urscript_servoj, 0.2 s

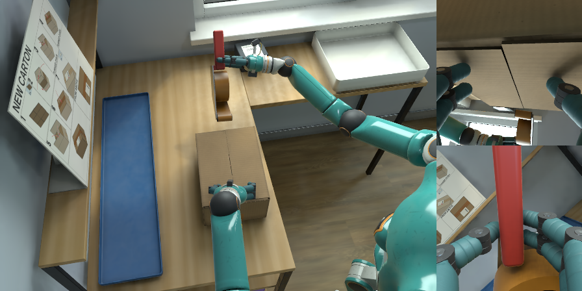R joints 72 38 18 55 95 -42 64, 816 -354 272, 89 44 14, 41 -62 -67, 16, tips 0 -16 144, 12 17 146, -12 17 145. L joints 103 59 -69 95 -77 52 77, 584 16 154, 18 -62 -76, 93 36 -7, 79, tips 0 48 145, 12 -48 147, -12 -48 147. Torso joints 388. Base. Camera 358 524 1144, 28 -51 -81, -89 -45 -2
servoj([1.2556, 0.6622, 0.3101, 0.9557, 1.6633, -0.7302, 1.1110]) # right
rq_move(223) # right
set_thumb([0.000, -0.016, 0.144]) # right
set_index([0.012, 0.017, 0.146]) # right
set_middle([-0.012, 0.017, 0.145]) # right
servoj([1.8022, 1.0312, -1.2027, 1.6537, -1.3453, 0.9053, 1.3466]) # left
rq_move(96) # left
set_thumb([0.000, 0.048, 0.145]) # left
set_index([0.012, -0.048, 0.147]) # left
set_middle([-0.012, -0.048, 0.147]) # left
set_torso([0.388])
set_base([0.000, 0.000, 0.0000])

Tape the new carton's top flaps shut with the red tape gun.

servoj([1.2745, 0.6866, 0.2917, 0.9923, 1.6446, -0.7191, 1.1759]) # right
rq_move(254) # right
set_thumb([0.000, 0.008, 0.132]) # right
set_index([0.012, -0.004, 0.137]) # right
set_middle([-0.012, -0.001, 0.138]) # right
servoj([1.8337, 1.0424, -1.1980, 1.6667, -1.3541, 0.9234, 1.3716]) # left
rq_move(87) # left
set_thumb([0.000, 0.052, 0.145]) # left
set_index([0.012, -0.047, 0.147]) # left
set_torso([0.375])
